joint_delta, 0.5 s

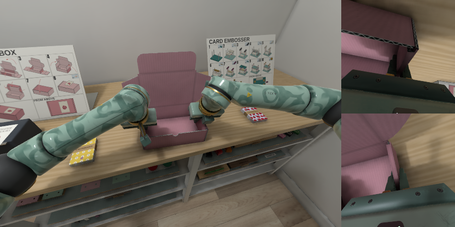R joints 98 55 -84 122 -151 101 44, 554 -235 36, 43 -4 -90, -13 -99 -1, 9. L joints 85 10 -70 97 88 -122 -70, 581 -12 31, 43 -6 -90, 12 99 0, 9. Torso joints 172. Base. Head -16 42. Camera 226 -23 409, 71 -20 -67, -28 -96 0

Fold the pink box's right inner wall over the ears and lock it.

R494497480491498472522498 L498505506499502505487495 T499 B500500499 E500500
